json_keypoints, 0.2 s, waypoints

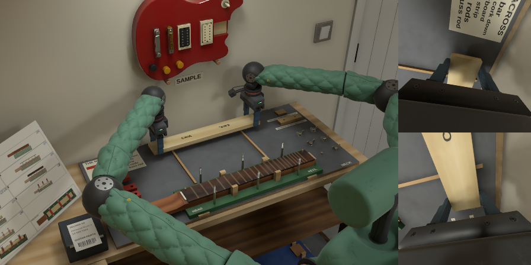R 934 -189 53, 0 0 -100, 100 0 0, 65. L 936 221 53, 0 0 -100, 100 -1 0, 65. Base. Camera -478 721 1150, 74 -35 -57, -44 -90 -1
{"right": {"points": [934.2, -189.2, 172.5, 891.8, -189.4, 52.6, 976.4, -189.4, 52.5]}, "left": {"points": [935.5, 221.6, 172.8, 977.8, 220.9, 52.8, 893.2, 221.5, 52.7]}, "base": [0.0, 0.0, 0.000]}

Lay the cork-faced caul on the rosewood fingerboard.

{"right": {"points": [898.5, -190.6, 177.8, 861.0, -190.7, 57.9, 935.8, -190.6, 57.8]}, "left": {"points": [899.2, 220.5, 177.9, 936.6, 219.6, 58.0, 861.9, 220.1, 57.9]}}
